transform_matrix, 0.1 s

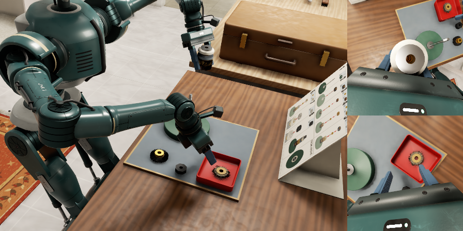R 558 -126 941, 35 35 -87, 72 -69 1, 71. L 445 210 1047, 43 -25 -87, -52 -85 -1, 55. Base. Camera 689 -942 1636, -23 79 -57, 94 34 8
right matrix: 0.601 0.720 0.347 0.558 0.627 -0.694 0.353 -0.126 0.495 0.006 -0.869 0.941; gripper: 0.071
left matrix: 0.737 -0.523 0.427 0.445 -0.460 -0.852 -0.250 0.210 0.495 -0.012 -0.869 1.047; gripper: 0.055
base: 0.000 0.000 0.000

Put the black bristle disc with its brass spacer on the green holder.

right matrix: 0.603 0.720 0.343 0.507 0.627 -0.694 0.353 -0.127 0.492 0.002 -0.871 0.940; gripper: 0.074
left matrix: 0.737 -0.523 0.428 0.445 -0.460 -0.852 -0.249 0.210 0.495 -0.013 -0.869 1.048; gripper: 0.045
